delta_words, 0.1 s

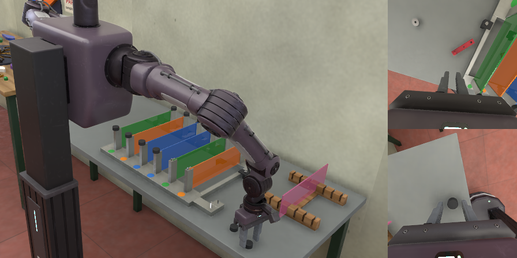R 221 866 1020, 0 100 0, -81 0 -59, 45. L -325 710 1719, 0 100 0, 88 0 -48, 16. Base. Camera 891, 2 44 90, 100 -6 0

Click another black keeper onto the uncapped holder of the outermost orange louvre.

R down 11 tipaway 0 close 40 L right 0 tipaway 0 B500500500
